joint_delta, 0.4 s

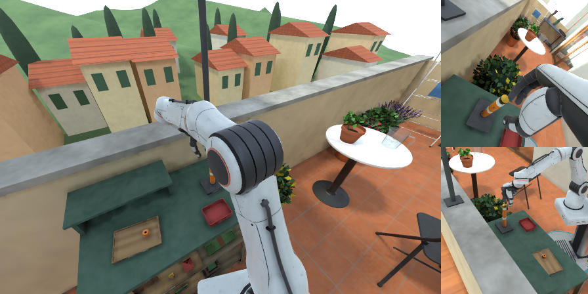R joints -22 22 86 -66 97 77, 640 93 1045, -1 0 -100, 24 -97 0, 38, tips 21 37 177, 33 96 178, 9 96 177, -14 57 94, -30 55 85. Torso joints 488. Base. Camera 26 141 1566, 77 -16 -62, -20 -98 0

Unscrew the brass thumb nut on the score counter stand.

R498500500500502500499t500500500i500500500m500500500r500501500l500500500 B524461500
